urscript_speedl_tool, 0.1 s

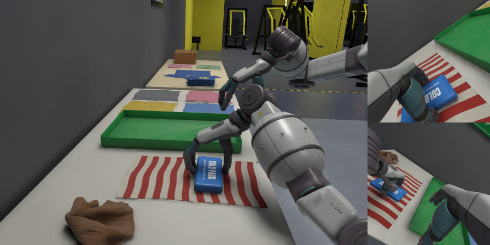R 218 291 1065, 0 100 0, -100 0 7, 119, tips 21 -14 152, 30 130 154, 6 130 155. L 87 434 870, -4 100 0, 100 4 -9, 75, tips 21 -9 154, 30 -104 154, 6 -104 154. Base. Camera 465, 1 32 95, 100 -2 0

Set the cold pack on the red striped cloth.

speedl(in_tool([0.000, 0.000, 0.000, 0.00, 0.00, 0.00]), a=5) # right
rq_move(0) # right
set_thumb([0.000, 0.000, 0.000]) # right
set_index([0.000, 0.000, 0.000]) # right
set_middle([0.000, 0.000, 0.000]) # right
speedl(in_tool([0.002, 0.004, 0.027, 0.00, 0.00, 0.00]), a=5) # left
rq_move(127) # left
set_thumb([0.000, 0.000, 0.000]) # left
set_index([0.000, 0.000, 0.000]) # left
set_middle([0.000, 0.000, 0.000]) # left
set_base([0.000, 0.000, 0.00])
